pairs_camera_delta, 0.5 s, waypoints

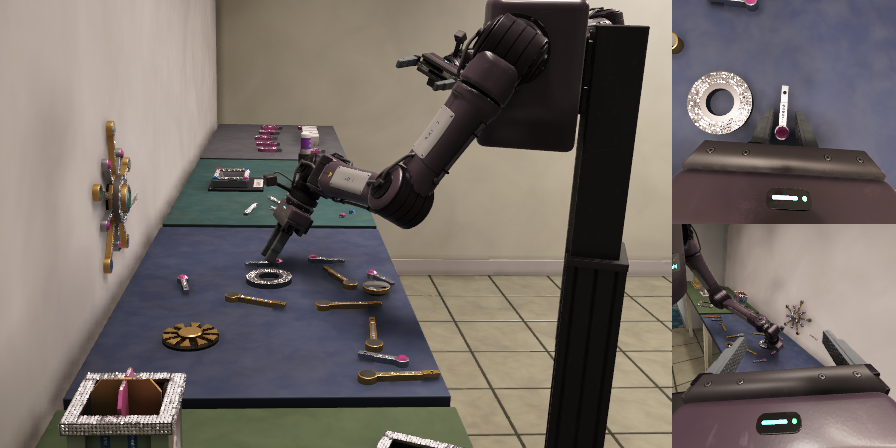R 204 -367 1876, -65 25 -71, -70 -55 45, 110. L -146 66 1664, -51 85 9, -27 -26 93, 30. Base. Camera 539, 3 -96 -27

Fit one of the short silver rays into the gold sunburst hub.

R: position x=+0 y=+0 z=-1 rotation rx=+0.0 ry=+0.0 rz=+0.0 | L: position x=-8 y=+15 z=-1 grip=-30 | base forward=+0 left=+0 turn_left=+0.0
